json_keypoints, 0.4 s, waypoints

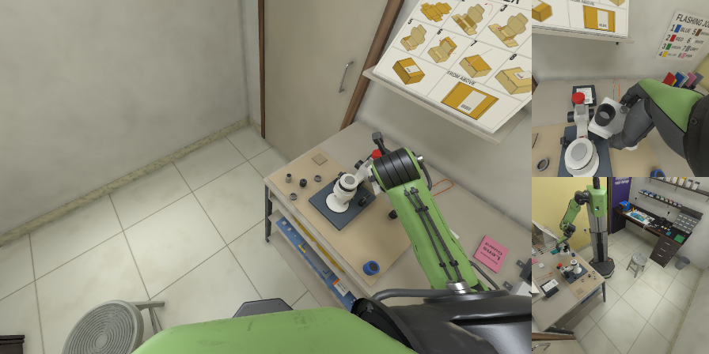R 439 -394 290, 39 0 -92, 0 -100 0, 64, tips 15 7 125, 20 85 125, 4 86 125, -12 86 121. Base. Camera 122 -8 799, 57 -6 -82, -11 -99 0
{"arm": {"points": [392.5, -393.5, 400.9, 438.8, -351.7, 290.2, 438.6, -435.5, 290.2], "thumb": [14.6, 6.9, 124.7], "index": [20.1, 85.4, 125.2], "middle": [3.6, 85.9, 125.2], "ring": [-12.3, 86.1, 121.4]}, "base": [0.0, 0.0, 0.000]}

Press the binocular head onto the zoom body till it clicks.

{"arm": {"points": [391.8, -393.2, 345.0, 438.2, -358.6, 234.3, 438.1, -427.5, 234.2], "thumb": [17.5, 48.9, 115.7], "index": [20.0, 59.5, 121.2], "middle": [4.1, 73.2, 123.3], "ring": [-11.7, 79.9, 120.9]}}
